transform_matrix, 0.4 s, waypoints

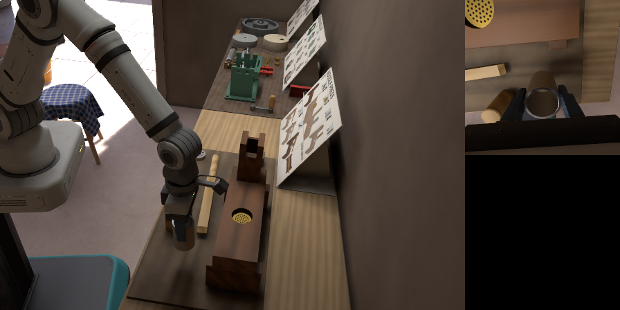R 502 -301 148, 3 -1 -100, -24 -97 1, 50. Base. Camera 507 -912 812, 12 80 -59, 99 -10 7
matrix: 0.970 -0.242 0.032 0.502 -0.241 -0.970 -0.015 -0.301 0.035 0.007 -0.999 0.148; gripper: 0.050
base: 0.000 0.000 0.000

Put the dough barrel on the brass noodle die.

matrix: 0.963 -0.243 0.120 0.583 -0.239 -0.970 -0.045 -0.268 0.128 0.015 -0.992 0.234; gripper: 0.040
